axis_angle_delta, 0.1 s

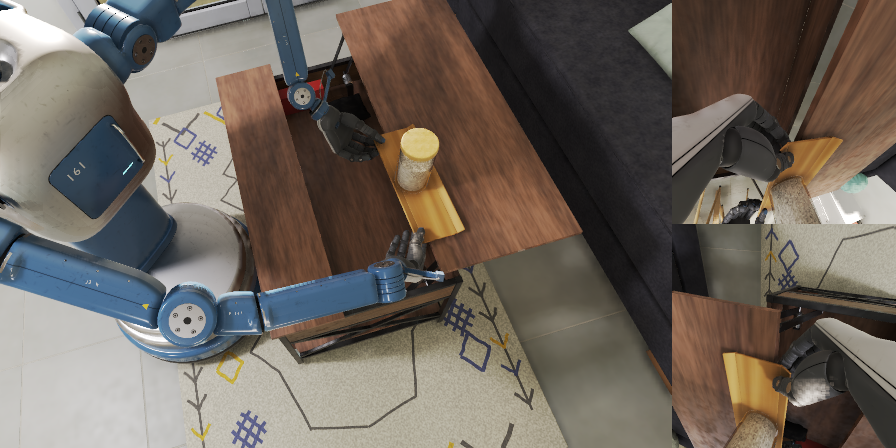R 781 346 656, -19 96 -21, 20 -17 -97, 0, tips 24 60 175, 29 84 178, 6 74 177, -17 74 172, -39 77 155. L 537 582 656, 100 7 0, 0 -1 100, 0, tips 22 -63 174, 29 -85 178, 6 -83 177, -18 -79 172, -39 -82 155. Camera 917 -208 1830, -27 36 -89, 87 49 -7

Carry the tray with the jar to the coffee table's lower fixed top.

right position: 0.1 -0.1 1.6; rotation: 0.67 -0.74 0.02 1.8; thumb: -0.3 2.0 -0.8; index: -0.1 -1.7 -0.6; middle: 0.0 -0.5 -0.3; ring: 0.0 0.0 0.0; little: 0.0 0.0 0.0
left position: 0.0 0.0 1.6; rotation: 0.67 -0.74 0.01 2.1; thumb: 0.1 -1.8 -0.7; index: 0.0 1.6 -0.5; middle: 0.0 0.5 -0.3; ring: 0.0 0.0 0.0; little: 0.0 0.0 0.0
